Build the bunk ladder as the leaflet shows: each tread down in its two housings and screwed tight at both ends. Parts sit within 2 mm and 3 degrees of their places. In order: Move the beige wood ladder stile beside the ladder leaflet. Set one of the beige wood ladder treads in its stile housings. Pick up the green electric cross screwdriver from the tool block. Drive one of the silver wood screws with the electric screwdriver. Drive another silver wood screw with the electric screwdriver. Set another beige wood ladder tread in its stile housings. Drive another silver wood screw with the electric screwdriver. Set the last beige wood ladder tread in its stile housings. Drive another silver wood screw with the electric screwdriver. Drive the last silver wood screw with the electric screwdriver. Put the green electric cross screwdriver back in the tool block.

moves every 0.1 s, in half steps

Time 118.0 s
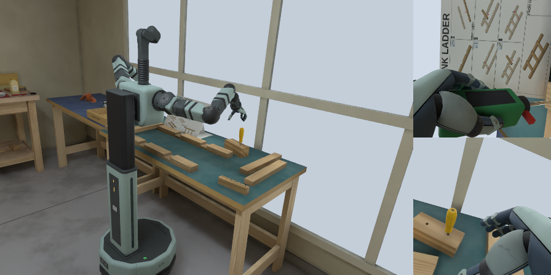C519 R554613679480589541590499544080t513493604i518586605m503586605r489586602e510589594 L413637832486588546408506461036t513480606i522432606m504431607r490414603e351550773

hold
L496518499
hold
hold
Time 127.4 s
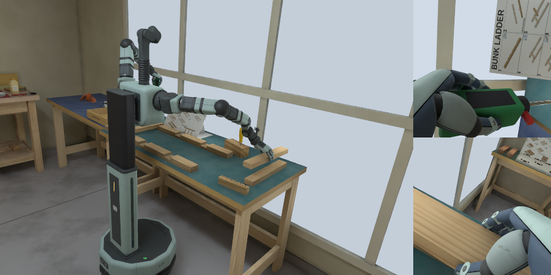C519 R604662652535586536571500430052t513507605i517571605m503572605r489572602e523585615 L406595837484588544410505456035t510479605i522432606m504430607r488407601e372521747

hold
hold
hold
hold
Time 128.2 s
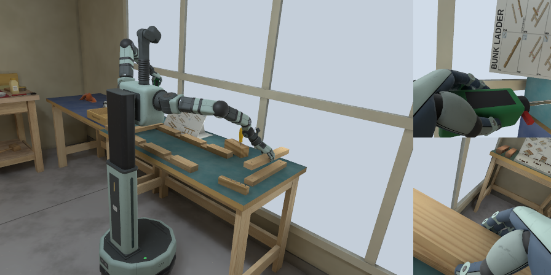C519 R604661650535586536571500430052t513507605i517571605m503572605r489572602e522585613 L406595837483588544410505456035t510479605i522432606m504430607r488407601e372521747

hold
L496498499
hold
Rt501535492r501494499 B499502500
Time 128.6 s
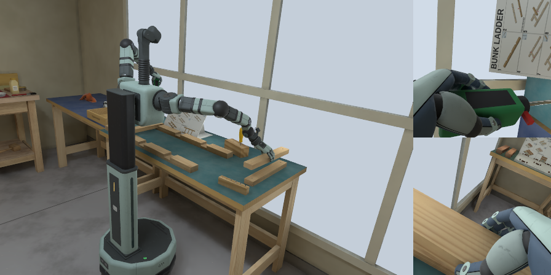C519 R604661650535586536571500430052t513507605i517571605m503572605r489572602e522585613 L406595837483588544410505456035t510479605i522432606m504430607r488407601e371521747

B495507500
B490515500
B484524500
B479532500
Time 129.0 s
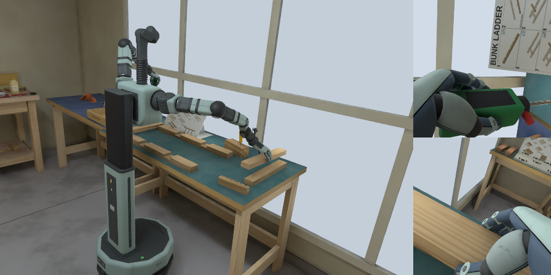C519 R598662651535587536571501430052t513507605i517571605m503572605r489572602e515585613 L400595838483588544410505456035t510479605i522432606m504430607r488407601e364521748

B475539500
B471544499
L498498499500500500500 B467550499
B464554499
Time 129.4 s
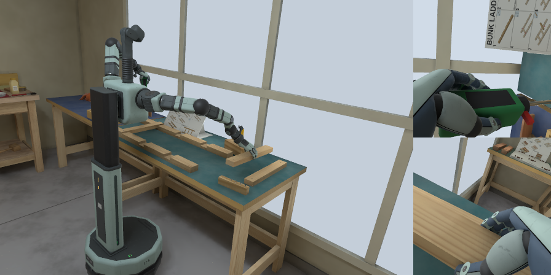C519 R576661655535586536571500430052t513507605i517571605m503572605r489572602e494585617 L378595842483588544410505456035t510479605i522432606m504430607r488407601e343521752

L495496497 B463556500
B462558500
B461560500
B462559499
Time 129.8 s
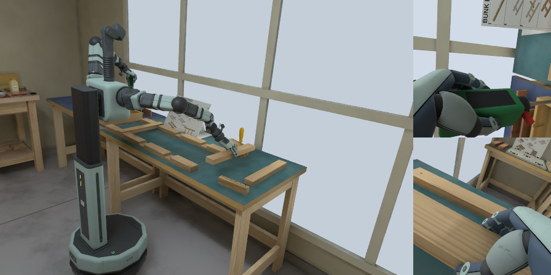C519 R547661660535586536571500430052t513507605i517571605m503572605r489572602e465585623 L349595847483588544410505456035t510479605i522432606m504430607r488407601e315521757

B462557499
B464555499
B467550500
B471545500
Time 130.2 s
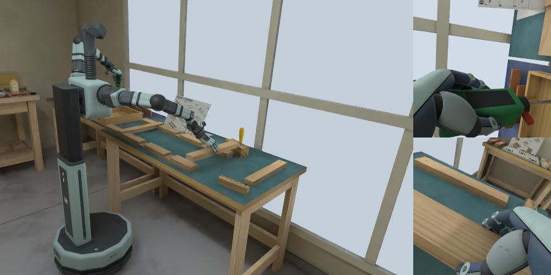C519 R519661665535586536571500430052t513507605i517571605m503572605r489572602e438585628 L322595853484588544410505456035t510479605i522432606m504430607r488407601e288521762

B475538500
B479532499
B484524499
B489517500
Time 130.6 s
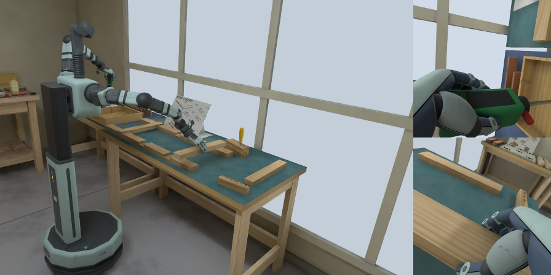C519 R503661668535586536571500430052t513507605i517571605m503572605r489572602e422585631 L305595856484589544410505456035t510479605i522432606m504430607r488407601e272521766

B494508500
Rt500535492m501489499 B498505500
B501511500
B501522500
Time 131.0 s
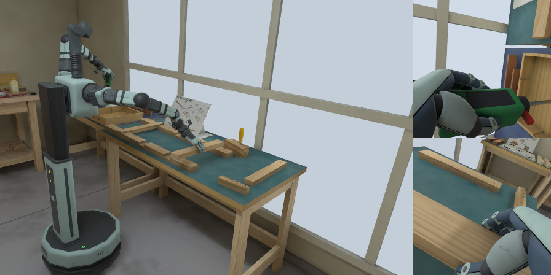C519 R500662669535586536571501430052t512507605i517571605m503572605r489572602e418585633 L303595857483588544410505456035t510479605i522432606m504430607r488407601e268521767

B500533500
B500542500
B500550500
B500558500
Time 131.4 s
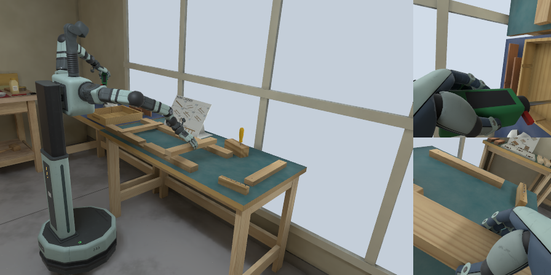C519 R487661681535586536571500430052t511507605i517571605m503572605r490572602e406585644 L290595869484588544410505456035t510479605i522432606m504430607r488407601e255522779

B500563500
B500565500
L499498498 B500567500
Rt503535492i500479497r500494500 B500567499
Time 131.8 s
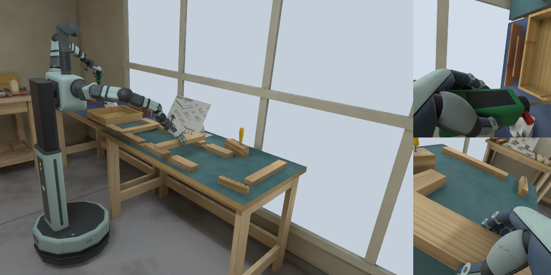C519 R468662700535586536571500430052t511507605i517571605m503572605r490572602e386585663 L271595888483588544410505456035t510479605i522432606m504430607r488407601e236521798

B500564499
B500560500
B500555500
B500548500
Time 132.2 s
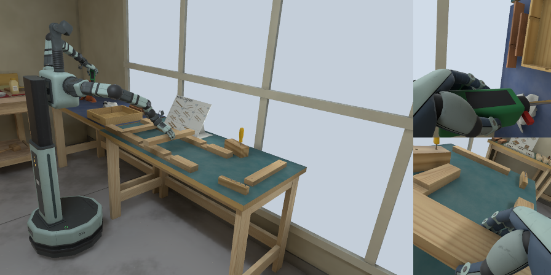C519 R449661718535586536571500430052t512507605i517571605m503572606r489572602e367585681 L252595906484588544410505457035t510479605i522432606m504430607r488407601e218521816

B500539500
B500530500
B500519500
hold
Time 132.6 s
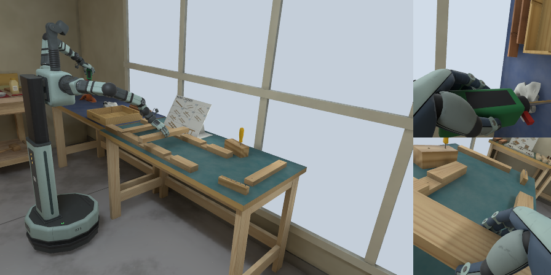C519 R439661727536586536571500430052t512507605i517571605m503572606r489572602e358585690 L242596916484589544410505457035t510479605i522432606m504430607r488407601e208521825

hold
hold
hold
hold
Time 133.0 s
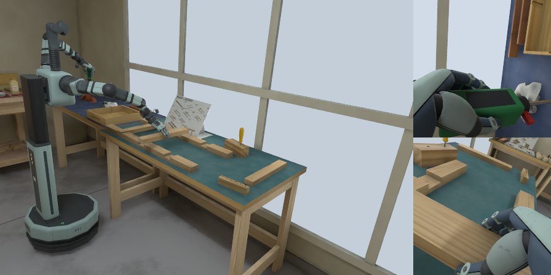C519 R440662726535586536571501429052t512507605i517571605m503572606r489572602e358585690 L244595915483588544410505457035t510479605i522432606m504430607r488407601e208521825

hold
hold
hold
hold
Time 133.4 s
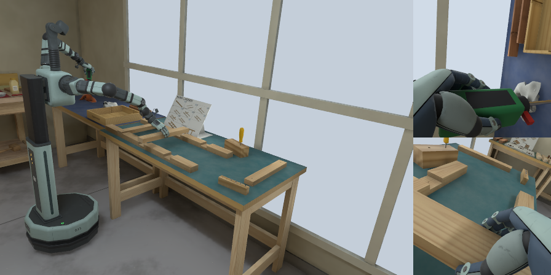C519 R440661727535586536571500430052t512507605i517571605m503572606r489572602e358585690 L243595916484588544410505456035t510479605i522432606m504430607r488407601e208521825

R491496540502500501500
R483494584506498505500
R476492611506498505500
R477496605506500505500
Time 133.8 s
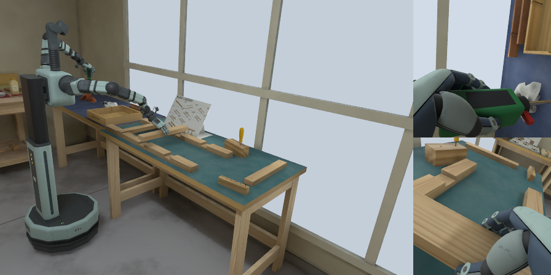C519 R438661741533586539571504430052t512507605i517571605m503572606r489572602e361584700 L243595915484588544410505457035t510479605i522432606m504430607r488407601e208521825

R479508592506498505500
R484522572504498505500
R489540539t503535492
R495548512
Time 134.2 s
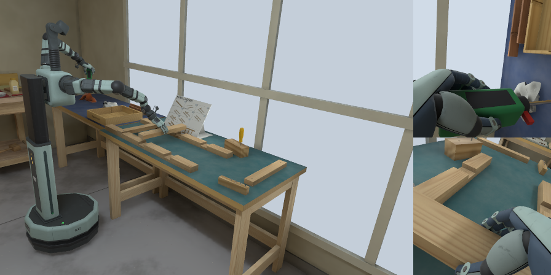C519 R434666757530586541572508431052t512507605i517571605m503572606r489572602e364585713 L243595916484588544410505457035t510479605i522432606m504430607r488407601e208521825

R497534497
R497510497502500499500
R497496497
hold
